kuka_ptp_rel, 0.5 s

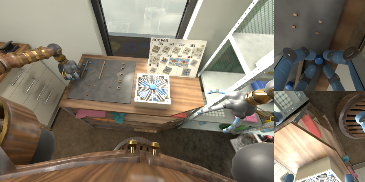R joints -69 -55 90 144 73 -109 -75, 366 -418 213, 9 15 -99, -25 96 12, 195, tips 0 -110 179, 109 0 179, 0 109 179, -109 0 179. L joints 70 83 -115 83 86 -64 -15, 635 586 32, 0 -1 -100, -87 50 0, 30, tips 0 25 179, 24 0 179, 0 -24 179, -24 0 179. Torso joints 413. Base. Head 6 60. Camera 101 7 820, 49 5 -87, 10 -100 0

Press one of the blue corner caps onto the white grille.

L: PTP_REL {A1 -0.08, A2 -0.41, A3 -0.15, A4 -0.27, A5 -0.31, A6 0.20, A7 -0.01}
L: GRIP(25.3)
L: SET_thumb({thumb_x 0.0, thumb_y -3.0, thumb_z -0.4})
L: SET_index({index_x -3.4, index_y 0.0, index_z -0.2})
L: SET_middle({middle_x 0.0, middle_y 3.4, middle_z -0.2})
L: SET_ring({ring_x 2.1, ring_y 0.0, ring_z -0.3})
